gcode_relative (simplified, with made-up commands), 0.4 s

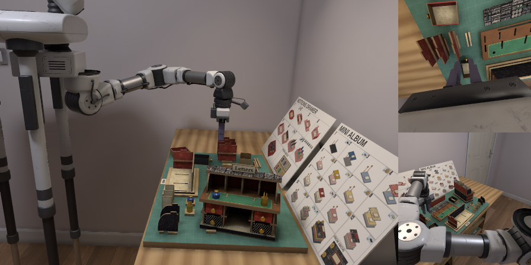R 761 -65 136, 0 0 -100, -17 -98 0, 19. Base. Camera 480 -1208 506, 16 94 -29, 99 -16 3

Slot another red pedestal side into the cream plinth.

G91 G1 X28.1 Y11.1 Z-12.9 A-0.1 B-0.2 C0.1 S22.2
